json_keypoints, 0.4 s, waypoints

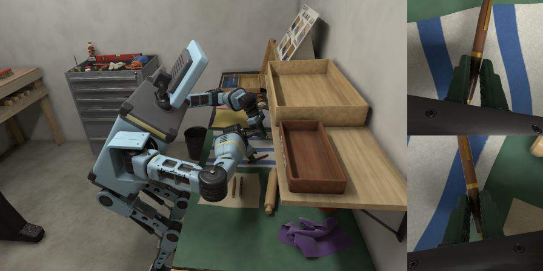R 539 -8 47, 40 27 -87, 56 -83 0, 13. L 601 207 54, 42 -17 -89, -39 -92 -1, 13. Base. Camera 511 -1073 833, -15 84 -52, 99 13 -8
{"right": {"points": [491.3, -41.0, 152.0, 530.0, 5.4, 47.0, 548.9, -22.2, 47.1]}, "left": {"points": [550.2, 227.9, 160.8, 594.4, 191.6, 54.0, 607.5, 222.4, 54.2]}, "base": [0.0, 0.0, 0.000]}

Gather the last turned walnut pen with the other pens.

{"right": {"points": [467.4, -123.2, 153.9, 482.6, -64.9, 49.0, 508.3, -79.0, 49.0]}, "left": {"points": [493.9, 218.6, 163.8, 519.4, 168.5, 56.7, 542.0, 188.0, 57.1]}}
